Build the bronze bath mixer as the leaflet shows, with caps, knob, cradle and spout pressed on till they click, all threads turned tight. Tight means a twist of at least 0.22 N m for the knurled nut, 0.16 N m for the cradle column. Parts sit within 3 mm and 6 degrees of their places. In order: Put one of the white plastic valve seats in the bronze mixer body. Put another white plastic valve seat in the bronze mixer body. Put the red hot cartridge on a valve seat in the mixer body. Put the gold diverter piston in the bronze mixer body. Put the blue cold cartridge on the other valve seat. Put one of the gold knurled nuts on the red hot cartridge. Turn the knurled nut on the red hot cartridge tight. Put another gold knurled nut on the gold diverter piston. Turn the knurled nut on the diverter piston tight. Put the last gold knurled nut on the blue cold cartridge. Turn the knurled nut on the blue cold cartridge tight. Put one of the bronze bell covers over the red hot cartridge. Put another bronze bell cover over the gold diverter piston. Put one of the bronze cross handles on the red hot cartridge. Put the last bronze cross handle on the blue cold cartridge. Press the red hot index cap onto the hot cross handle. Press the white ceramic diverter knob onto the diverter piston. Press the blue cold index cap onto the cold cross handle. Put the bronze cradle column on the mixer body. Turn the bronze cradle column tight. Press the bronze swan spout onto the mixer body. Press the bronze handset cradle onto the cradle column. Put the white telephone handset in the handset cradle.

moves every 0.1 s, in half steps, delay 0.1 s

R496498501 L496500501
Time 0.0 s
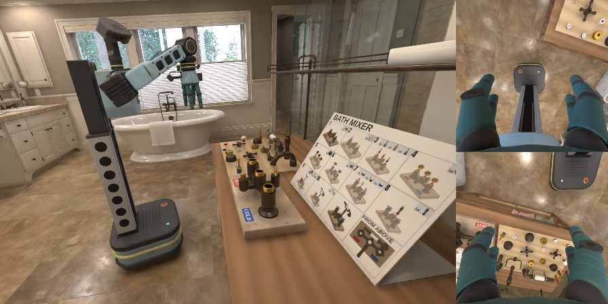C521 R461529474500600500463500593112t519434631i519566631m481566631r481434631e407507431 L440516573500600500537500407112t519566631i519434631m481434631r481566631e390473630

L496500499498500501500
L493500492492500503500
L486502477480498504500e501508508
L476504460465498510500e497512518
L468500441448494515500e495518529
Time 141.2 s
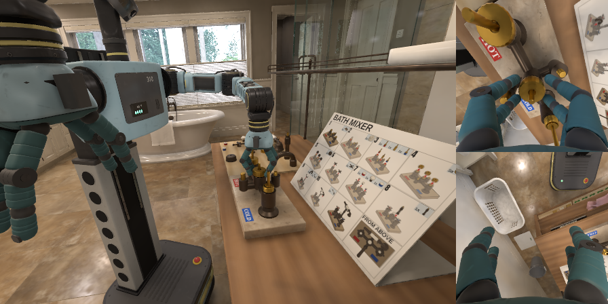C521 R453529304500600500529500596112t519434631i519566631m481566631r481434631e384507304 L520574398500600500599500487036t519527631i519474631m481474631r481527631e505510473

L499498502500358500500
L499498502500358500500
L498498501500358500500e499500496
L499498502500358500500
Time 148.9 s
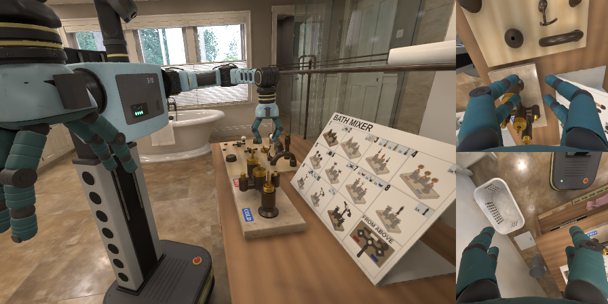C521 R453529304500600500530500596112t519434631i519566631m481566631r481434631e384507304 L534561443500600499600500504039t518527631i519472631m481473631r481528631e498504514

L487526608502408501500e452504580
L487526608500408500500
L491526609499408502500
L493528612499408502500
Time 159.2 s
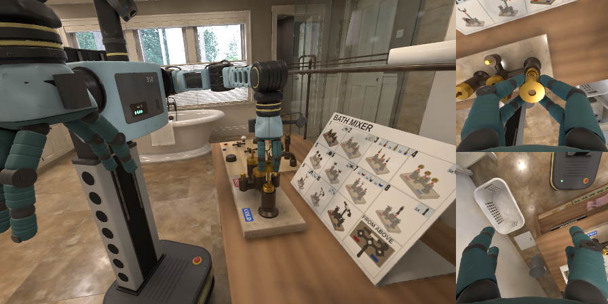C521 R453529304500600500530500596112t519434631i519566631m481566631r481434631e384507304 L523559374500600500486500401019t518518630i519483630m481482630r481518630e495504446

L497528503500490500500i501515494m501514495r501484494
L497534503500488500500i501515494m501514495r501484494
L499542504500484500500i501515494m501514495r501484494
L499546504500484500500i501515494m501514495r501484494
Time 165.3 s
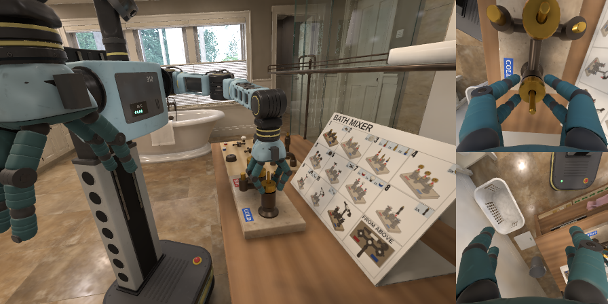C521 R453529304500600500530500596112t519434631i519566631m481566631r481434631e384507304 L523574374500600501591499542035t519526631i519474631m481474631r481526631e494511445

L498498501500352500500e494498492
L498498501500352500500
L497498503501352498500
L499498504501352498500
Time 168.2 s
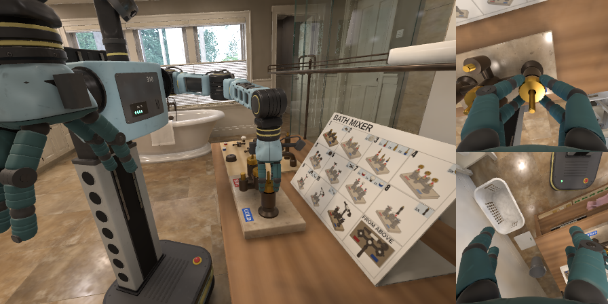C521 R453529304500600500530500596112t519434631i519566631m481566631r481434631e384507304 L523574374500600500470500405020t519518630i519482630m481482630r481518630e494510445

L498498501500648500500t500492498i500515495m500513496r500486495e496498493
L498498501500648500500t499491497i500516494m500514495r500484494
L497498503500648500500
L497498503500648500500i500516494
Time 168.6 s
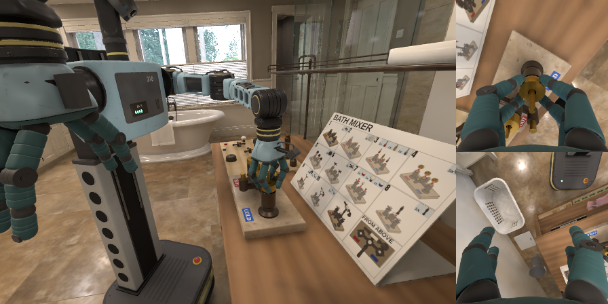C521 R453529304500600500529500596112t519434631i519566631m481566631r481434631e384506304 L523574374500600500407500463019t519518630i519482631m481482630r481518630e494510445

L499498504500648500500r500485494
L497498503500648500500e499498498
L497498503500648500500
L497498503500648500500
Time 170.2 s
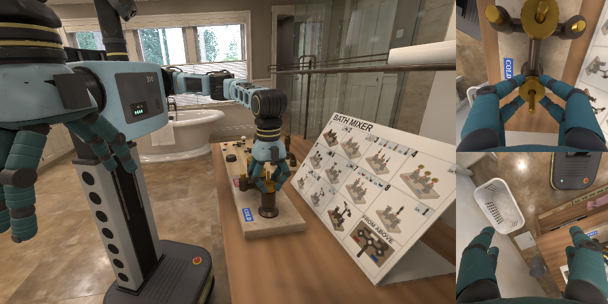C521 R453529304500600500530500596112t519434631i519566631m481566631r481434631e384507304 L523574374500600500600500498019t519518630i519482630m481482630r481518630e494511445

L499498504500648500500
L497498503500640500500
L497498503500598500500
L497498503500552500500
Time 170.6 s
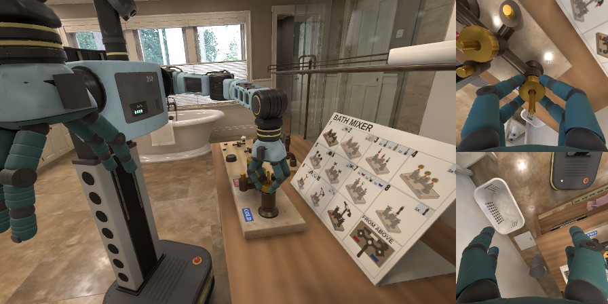C521 R453529304500600500530500596112t519434631i519566631m481566631r481434631e384506304 L523574374500600500564501423019t519518630i519482630m481483630r481518630e494511445

hold
Lt500495499i500511497m500509497r500490497
Li500511496m500510496r500489496
Li500509497m500508497r500491497
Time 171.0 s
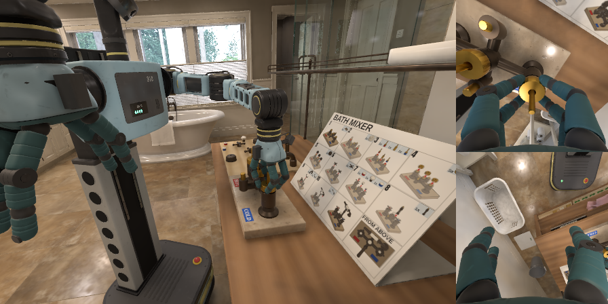C521 R453529304500600500530500596112t519434631i519566631m481566631r481434631e384506304 L523574374500600500553501415021t519519630i519481631m481482630r481519631e494511445

Lt500498499i500503499m500503499r500497499
Lt500501500i500499500m500499500r500501500
Lt500503500i500497500m500497500r500503500
L499498504t500505500i500495500m500495500r500504500
Lt499506500i500493500m500493500r500506500
Lt499506500i500494500r500507500
Lt500503500r500504500
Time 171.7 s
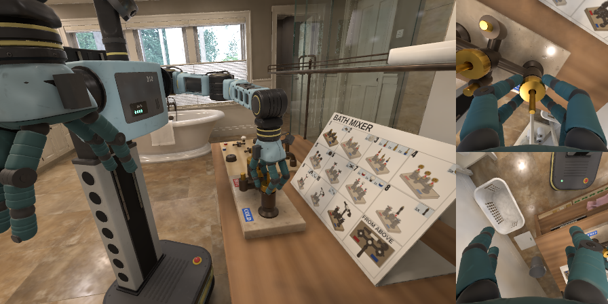C521 R453529304500600500530500596112t519434631i519566631m481566631r481434631e384506304 L523574374500600501553501415032t519524630i519476631m481477630r481523631e494511445

L498498501498492499500i500499500
L498498501498450499500
L497498503500404500500e498496499
L499498504500368500500
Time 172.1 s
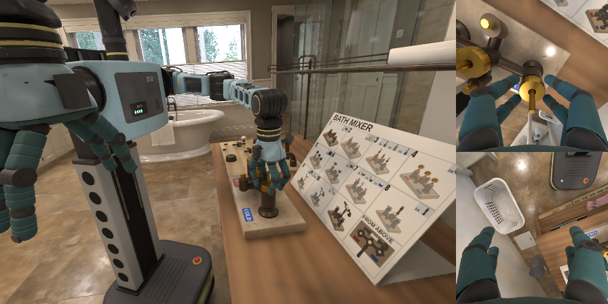C521 R453529304500600500530500596112t519434631i519566631m481566631r481434631e384506304 L523574374500600500565500424036t519526630i519474631m481474630r481526631e494511445

L499498504500356500500
L499498504500352500500
L499500504500352500500e497498495
L497500503500352500500
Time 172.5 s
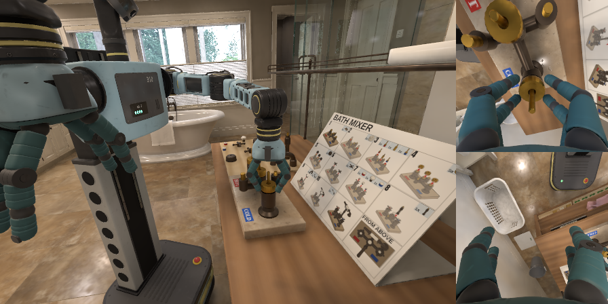C521 R453529304500600500530500596112t519434631i519566631m481566631r481434631e384507304 L523574374500600500600500499036t519526630i519474631m481474630r481526631e494511445

L498498501500352500500
L497498503500352500500
L499498504500352500500e497498495
L499500504500352500500
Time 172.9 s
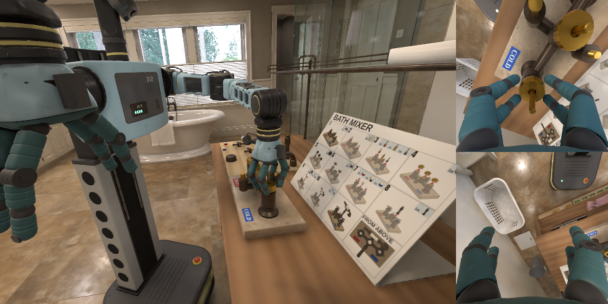C521 R453529304500600500530500596112t519434631i519566631m481566631r481434631e384507304 L523574374500600500564500577036t519526630i519474631m481474630r481526631e494511445

L499498504500352500500
L498498501500352500500
L497498503498352499500e501498496
L497498503498352499500
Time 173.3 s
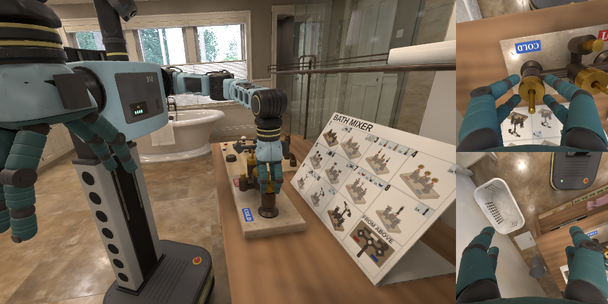C521 R453529304500600500530500596112t519434631i519566631m481566631r481434631e384507304 L523574374500600501481499598036t519526630i519474631m481474630r481526631e494511445

L499498504498352499500
L499498504500352500500
L499498504500352500500e497500495
L498500501500352500500
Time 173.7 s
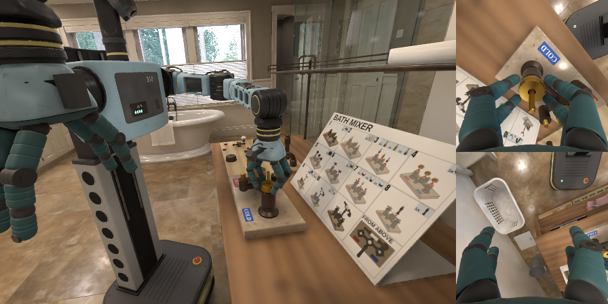C521 R453529304500600500530500596112t519434631i519566631m481566631r481434631e384507304 L523574375500600500412500547036t519526630i519474631m481474630r481526631e494511445

L498498501500352500500
L498498501500352500500e495498497
L499498504500352500500
L499498504501352498500
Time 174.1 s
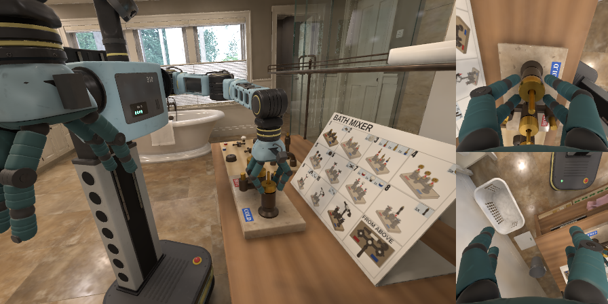C521 R453529304500600500530500596112t519434631i519566631m481566631r481434631e384507304 L523574374500600500408500462036t519526630i519474631m481474630r481526631e494510445

L499498504500350500500
L497498503500352500500e499498498
L497500503500360500500
L497500503501402498500
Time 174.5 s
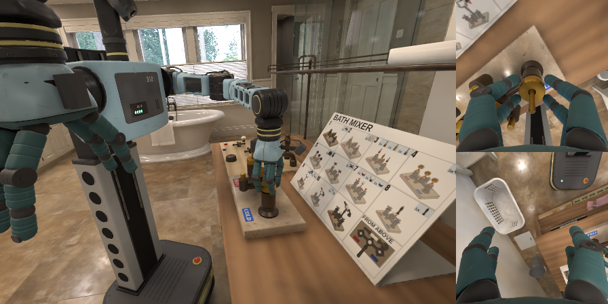C521 R453529304500600500530500596112t519434631i519566631m481566631r481434631e384506304 L523574374499600500472500404036t519526630i519474631m481474630r481526631e494510445

L497498503501448498500t500495500i500505500m500505500r500495500
Lt500491500m500509500r500491500
Lt500496500m500506500r500496500
Lt500496500i500505500r500496500
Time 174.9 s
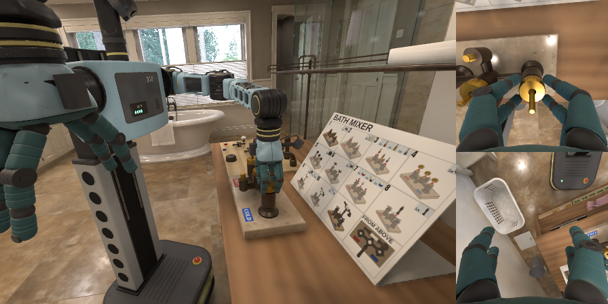C521 R453529304500600500530500596112t519434631i519566631m481566631r481434631e384506304 L523574374500600501504501400027t519521631i519478631m481479630r481521631e494510445

Lt500501500i500505500m500503500r500496500
Lt500499500i500503500m500502500r500497500
Lt500495499i500507498m500508498r500492498
Lt500492497i500511496m500511496r500488496
L499500502498508499500
L499498502498548499500
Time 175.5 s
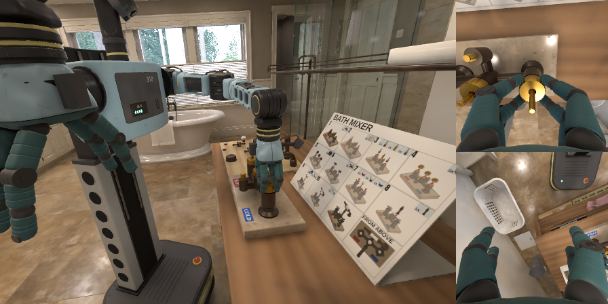C521 R453529304500600500530500596112t519434631i519566631m481566631r481434631e384506304 L523574374500600501504501400022t519519630i519481631m481482630r481518631e494510445

L499498504500596500500
L499498504500632500500i500511496m500511497r500489496
L499498502500644500500t499493498i500513495m500512496r500487495e497498497
L499498502500648500500t499492498i500514494m500514495r500485494
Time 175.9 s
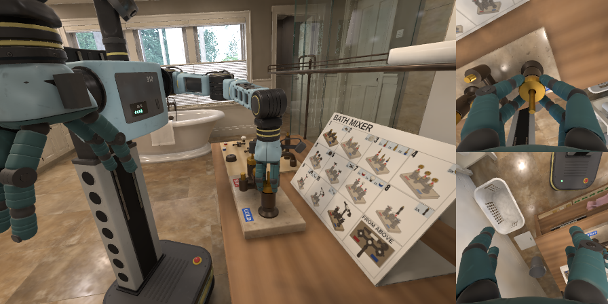C521 R453529304500600500530500596112t519434631i519566631m481566631r481434631e384507304 L523574374500600500451500413021t519518630i519481631m481483630r481518631e494511445

L499498502500648500500t499491497i500515494m500515494
L498498501500648500500
L498498501500648500500r500485494e497498495
L497498503500648500500
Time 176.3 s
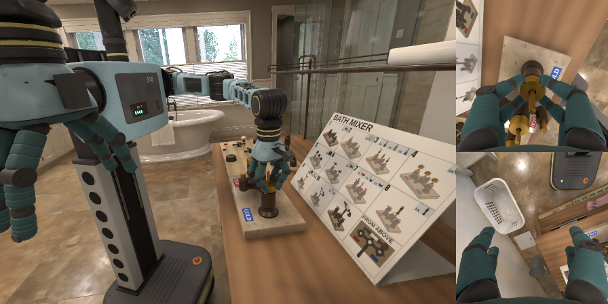C521 R453529304500600500530500596112t519434631i519566631m481566631r481434631e384507304 L523574374500600500401500483020t519518630i519482630m481483630r481518630e494511445

L497498503499648502500
L497498503499648502500
L497498503499648502500e497498495
L497498503500648500500
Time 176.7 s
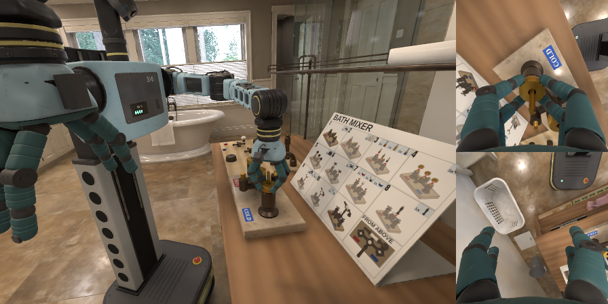C521 R453529304500600500530500596112t519434631i519566631m481566631r481434631e384507304 L523574374500600500424500565020t519518630i519482630m481483630r481518630e494511445

L497498503500648500500
L497498503500648500500
L497498503500648500500
L497498503500648500500e497498495
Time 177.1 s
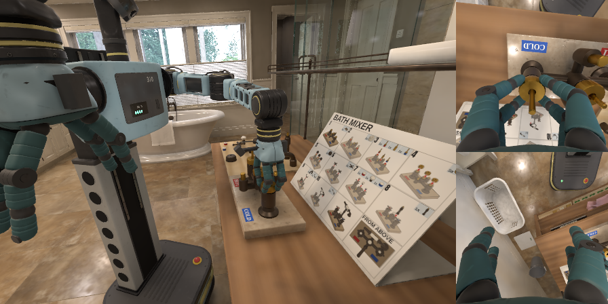C521 R453529304500600500530500596112t519434631i519566631m481566631r481434631e384507304 L523574374500600500503500600020t519518630i519482630m481483630r481518630e494511445

L497498503500648500500
L497498503500648500500
L497498503500650500500
L497498503500650500500e497498497
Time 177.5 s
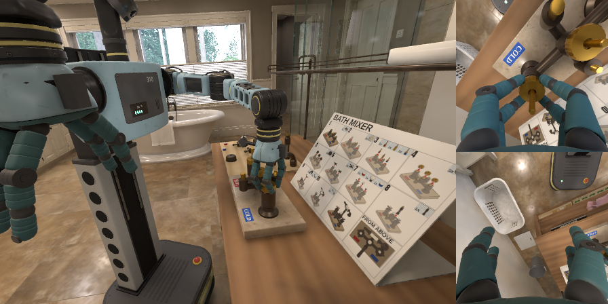C521 R453529304500600500530500596112t519434631i519566631m481566631r481434631e384507304 L523574374500600500579500561020t519518630i519482630m481483630r481518630e494511445

L499498504500648500500
L499498504500648500500
L499498504500648500500
L499498504500648500500e496498493
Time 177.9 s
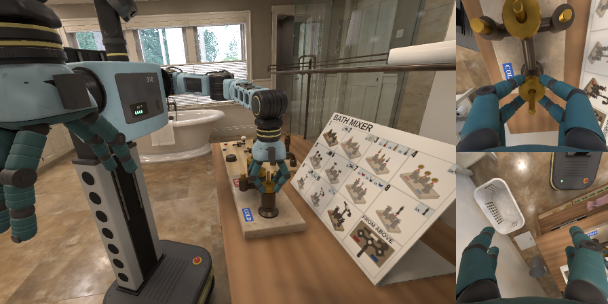C521 R453529304500600500530500596112t519434631i519566631m481566631r481434631e384507304 L523574374500600500597500477020t519518630i519482630m481483630r481518630e494511445

L499498504500640500500
L499498504498598499500
L499498504498552499500
hold
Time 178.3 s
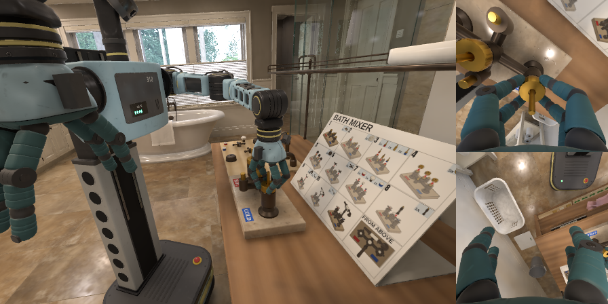C521 R453529304500600500530500596112t519434631i519566631m481566631r481434631e384507304 L523574374499600500557500418020t519518630i519482630m481483630r481518630e494511445

Lt500496499i500509497m500509497r500490496
Lt500495499i500510497m500510496r500489496
Lt500496499i500508497m500509497r500491497
Lt500498499i500503499m500503499r500497499
Lt500501500i500499500m500499500r500501500
Lt500503500i500497500m500497500r500503500
Lt500504500i500496500m500496500r500504500
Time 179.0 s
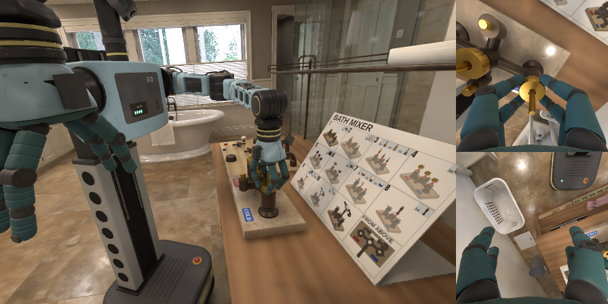C521 R453529304500600500530500596112t519434631i519566631m481566631r481434631e384507304 L523574374500600500554500416024t519520630i519480630m481481630r481520631e494511445

hold
Lm500497500r500503500
Lm500499500r500501500
L497498503500492500500i500499500m500498500r500502500
L497498503500452500500t499501500i500498500m500498500r500502500
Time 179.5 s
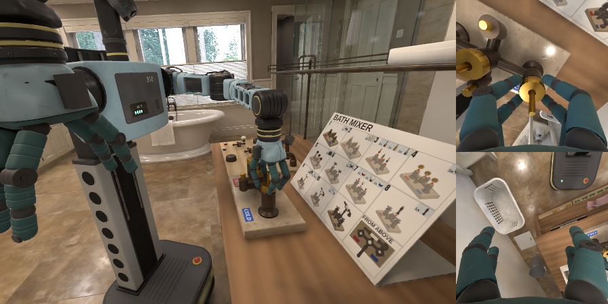C521 R453529304500600500529500596112t519434631i519566631m481566631r481434631e384507304 L523574374500600500554500416030t519523630i519477630m481477630r481523631e494511445

L497498503500408500500t499502501m500497501
L498498501500374500500i500498500r500502500e497498497
L498500501500362500500t500502501
L498498501500358500500m500499500
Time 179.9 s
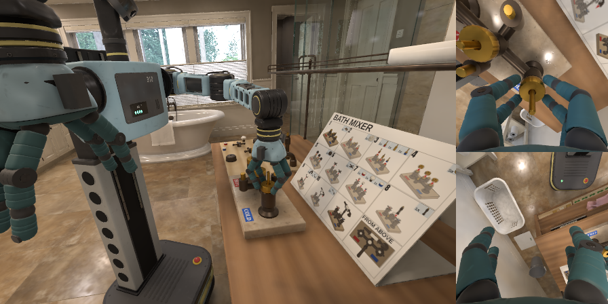C521 R453529304500600500530500596112t519434631i519566631m481566631r481434631e384507304 L523574374500600500589500455034t518525631i519475631m481475631r481525631e494511445

L497498503500358500500
L499498504500358500500e497498495
L499500504500358500500
L499498504500358500500
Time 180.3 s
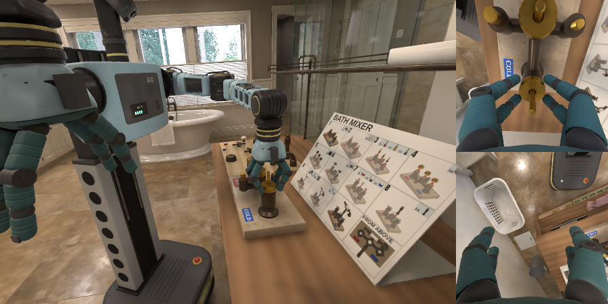C521 R453529304500600500530500596112t519434631i519566631m481566631r481434631e384507304 L523574374500600500593500537035t519526631i519475631m481474631r481526631e494511445

L497498503500358500500
L497498503500358500500e497498495
L497500503500358500500
L499498504500358500500
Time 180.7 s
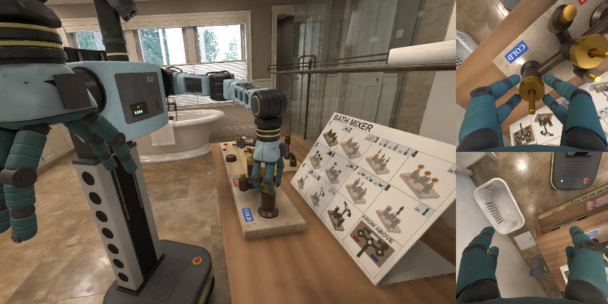C521 R453529304500600500530500596112t519434631i519566631m481566631r481434631e384507304 L523574374500600500533500594035t519526631i519475631m481474631r481526631e494511445

L499498504500358500500
L499498502498358499500e499498498
L498500501498358499500
L497498503498358499500
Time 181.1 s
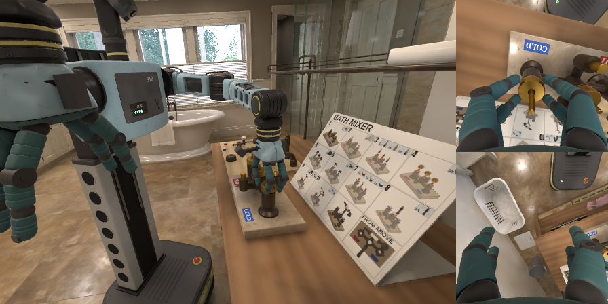C521 R453529304500600500530500596112t519434631i519566631m481566631r481434631e384507304 L523574374500600500451500587035t519526631i519475631m481474631r481526631e494511445

L497498503500366500500
L499498504500404500500
Lt500495500i500504500m500505500r500496500
hold
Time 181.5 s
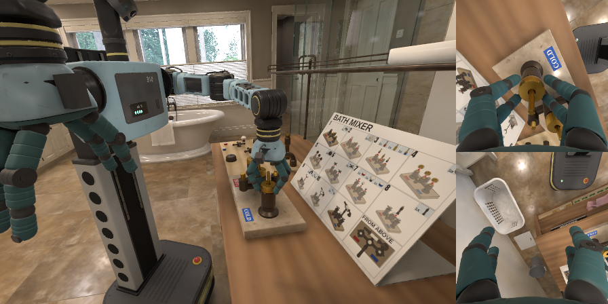C521 R453529304500600500530500596112t519434631i519566631m481566631r481434631e384507304 L523574374500600500406500534035t519526631i519475631m481474631r481526631e494511445

Lt500495500r500496500
Lt500495500i500504500m500505500r500496500
Lm500505500r500496500
Lt500501500i500504500r500496500
Lt500498499i500502500m500503499r500498500
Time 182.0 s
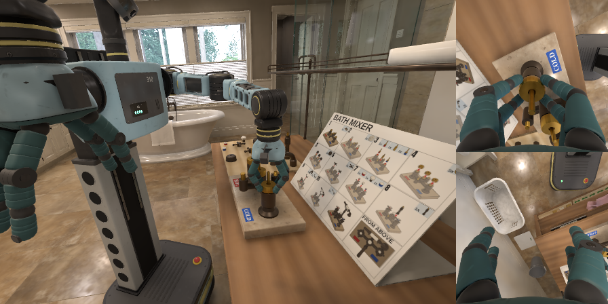C521 R453529304500600500530500596112t519434631i519566631m481566631r481434631e384507304 L523574374500600500405500531025t519521631i519479631m481480631r481521631e494511445

Lt500493498i500509498m500509497r500492498
Lt500489497i500512496m500513495r500488496
hold
L497498503500506500500t500492497
L497498503500544500500
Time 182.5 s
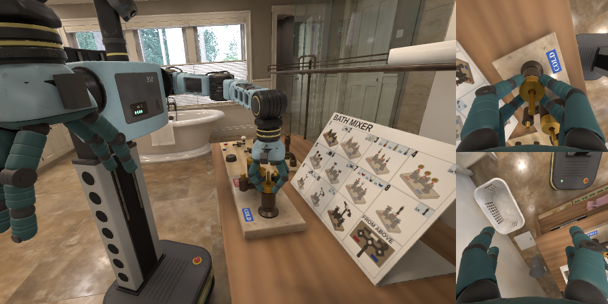C521 R453529304500600500530500596112t519434631i519566631m481566631r481434631e384507304 L523574374500600500405500531021t519518631i519481630m481482631r481519631e494511445

L497498503500588500500e498494493
L497498503500620500500
L497498503500632500500t499492497i500512496m500513495r500489496
L497498503500634500500t499491497i500514495m500515494r500487495
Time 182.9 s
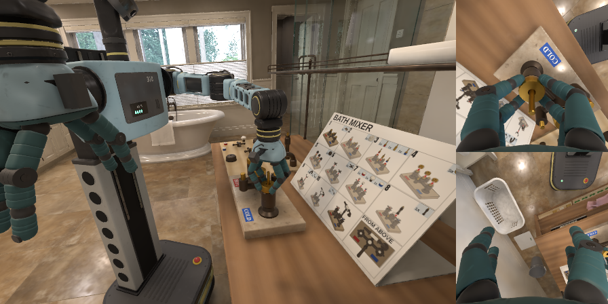C521 R453529304500600500529500596112t519434631i519566631m481566631r481434631e384506304 L523574374500600500432500573020t519517630i519481630m481482631r481518630e494511445

L497498503500634500500t499490497i500516494m500517494r500485495
L497498503500634500500
L497498503500636500500i500515494e498498493
L497498503500636500500
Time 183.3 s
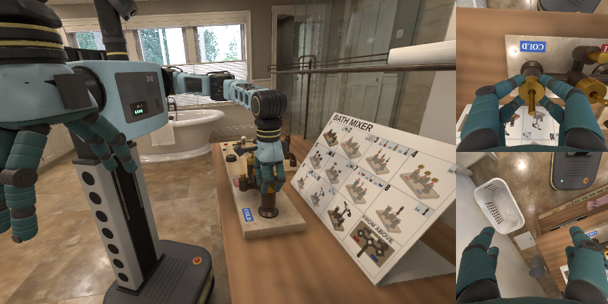C521 R453529304500600500530500596112t519434631i519566631m481566631r481434631e384506304 L523574374500600500506500600019t519517630i519482630m481482631r481518630e494511445

L497498503500636500500
L497498503500634500500
L497498503500634500500e498498493
L497498503500634500500
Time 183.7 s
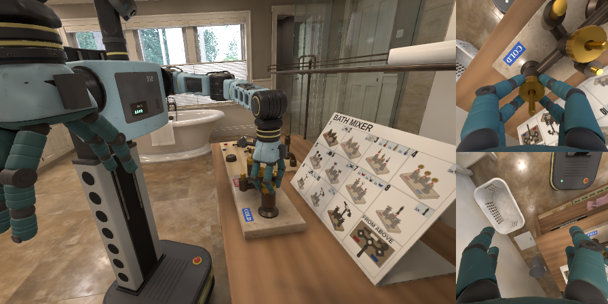C521 R453529304500600500530500596112t519434631i519566631m481566631r481434631e384506304 L523574374500600500576500565019t519517631i519482630m481482631r481518630e494511445

L497498503500636500500
L499498504500636500500t499491497i500513495m500513495r500487495
L499498504500628500500t499490496i500515494m500515494r500485494
L499498504500592500500
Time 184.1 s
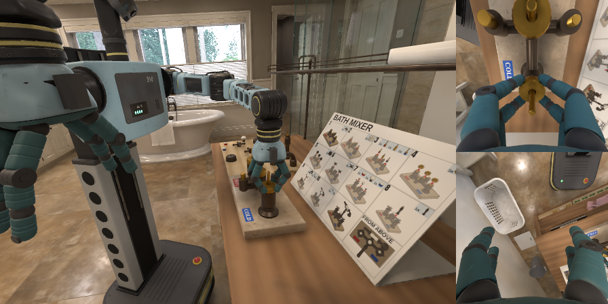C521 R453529304500600500530500596112t519434631i519566631m481566631r481434631e384507304 L523574374500600500600500490018t520516630i519482630m481484630r481518630e494511445

hold
Lt498492497i501516494
hold
Li501516494m501513495
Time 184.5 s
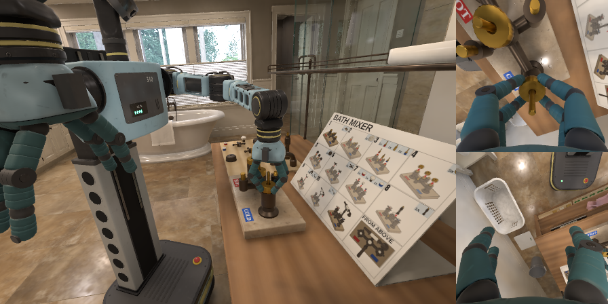C521 R453529304500600500530500596112t519434631i519566631m481566631r481434631e384507304 L523574374499600500593501462017t521515630i519481630m481484630r481518630e494512445

Lt499495498i501512496m501510496r501488495
Lt499498500i500504499m500503499r500496499
Lt500501500i500499500m500499500r500501500
Lt499503500i500497500m500497500r500503500
Lt499505500i500495500m500495500r500505500
Lt499510500i500492500m500490500r500508500
Lt498511500i500492500m500489500
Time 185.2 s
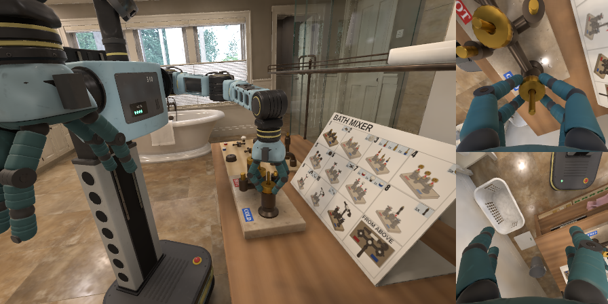C521 R453529304500600500530500596112t519434631i519566631m481566631r481434631e384507304 L523574374500600500592500461025t521519630i519477630m481480630r481522631e494512445

Lt498508500i500497500m500490500r500504500
L497496503t498503500m500496500
L497482503t499499501m500500501e501486498
L498468506m500502501
